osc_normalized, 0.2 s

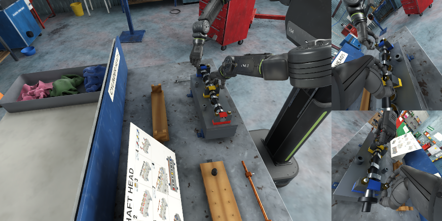R 500 -180 181, 0 -2 -100, 40 92 -1, 10, tips 14 24 90, 15 56 92, 6 36 61, -8 33 53, -18 32 48. L 443 -1 180, -1 2 -100, -35 94 2, 11, tips 15 -23 90, 15 -55 91, 5 -37 61, -8 -34 53, -18 -33 47. Base. Camera 710 674 773, 0 -68 -73, -99 9 -9

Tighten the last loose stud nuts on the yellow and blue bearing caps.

[-0.004, 0.012, -0.001, 0.003, 0.000, 0.626, 0.87, 0.000, 0.019, 0.008, 0.000, -0.026, 0.000, 0.000, 0.000, 0.007, -0.003, 0.004, 0.011, -0.003, 0.007, 0.017, 0.007, 0.010, 0.002, -0.004, -0.010, 0.627, 0.86, -0.001, -0.025, 0.006, 0.000, 0.022, 0.006, 0.000, 0.001, 0.006, 0.000, 0.001, 0.006, 0.005, 0.007, 0.018, 0.000, 0.000, 0.000]
